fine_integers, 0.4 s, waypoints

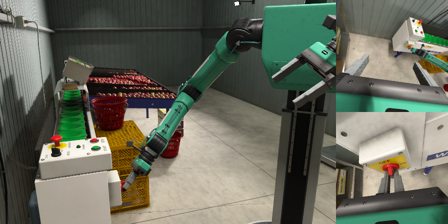R 420 -605 718, 61 -36 -70, -69 -69 -25, 10. L 539 -24 1180, 23 -74 -63, -81 -51 30, 110. Camera 1273 37 1316, -85 -45 -27, -46 89 -1
42025,-60457,71756,25618,-12148,11841,990,53904,-2397,118018,21586,-10064,7621,11000

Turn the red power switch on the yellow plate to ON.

41944,-60550,71730,26264,-14872,14558,11,53973,-2423,117983,21580,-10063,7625,11000
